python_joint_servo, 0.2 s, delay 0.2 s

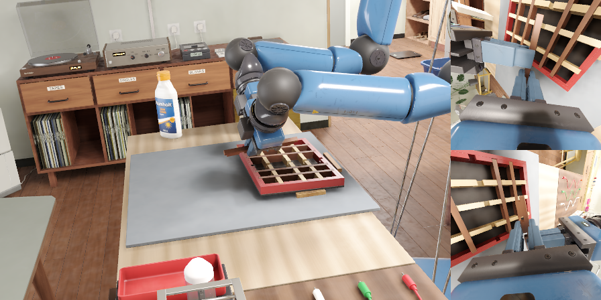R joints 5 5 99 46 -101 9, 476 -93 103, 4 71 -71, 4 71 71, 15. L joints -18 18 82 43 -87 18, 517 -84 103, -4 -71 -71, 3 71 -71, 8. Torso joints 608. Base. Camera 884 856 499, -29 -88 -37, -94 34 -8
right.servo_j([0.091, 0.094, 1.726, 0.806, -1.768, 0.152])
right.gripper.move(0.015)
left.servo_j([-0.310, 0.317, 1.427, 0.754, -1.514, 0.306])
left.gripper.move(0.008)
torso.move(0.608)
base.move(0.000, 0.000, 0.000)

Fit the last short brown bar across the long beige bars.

right.servo_j([0.101, 0.098, 1.731, 0.802, -1.782, 0.152])
right.gripper.move(0.030)
left.gripper.move(0.000)
